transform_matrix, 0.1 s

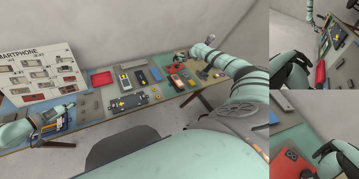R 521 -542 58, 0 0 -100, 100 5 0, 28, tips 12 11 104, 13 67 105, 5 36 62. L 365 206 112, 47 -23 -85, -24 89 -38, 27, tips 13 -12 90, 13 -67 91, 5 -37 62. Base. Head -20 54. Camera 92 -26 583, 49 -20 -85, -34 -94 2
right matrix: -0.052 0.999 -0.001 0.521 0.999 0.052 0.000 -0.542 0.000 -0.001 -1.000 0.058; gripper: 0.028; thumb: 0.012 0.011 0.104; index: 0.013 0.067 0.105; middle: 0.005 0.036 0.062
left matrix: -0.847 -0.241 0.474 0.365 -0.383 0.895 -0.230 0.206 -0.369 -0.376 -0.850 0.112; gripper: 0.027; thumb: 0.013 -0.012 0.090; index: 0.013 -0.067 0.091; middle: 0.005 -0.037 0.062
base: 0.000 0.000 0.000
head: -0.351 0.951

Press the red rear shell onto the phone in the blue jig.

right matrix: -0.051 0.999 -0.001 0.518 0.999 0.051 0.001 -0.555 0.001 -0.001 -1.000 0.046; gripper: 0.029; index: 0.013 0.068 0.105
left matrix: -0.847 -0.241 0.474 0.365 -0.383 0.895 -0.229 0.206 -0.369 -0.376 -0.850 0.112; thumb: 0.013 -0.013 0.090; middle: 0.005 -0.036 0.061
